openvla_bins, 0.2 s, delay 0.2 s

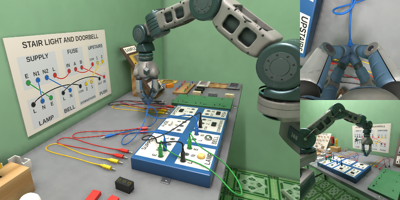R -9 -8 938, 5 94 33, -73 -20 66, 1, tips 0 -12 159, 13 0 159, 0 8 157, -9 0 157. Base. Camera 396, -5 -94 -33

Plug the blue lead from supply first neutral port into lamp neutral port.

128 107 105 126 169 143 0 128 128 128 128 128 128 128 128 128 128 128 128 128 128 128
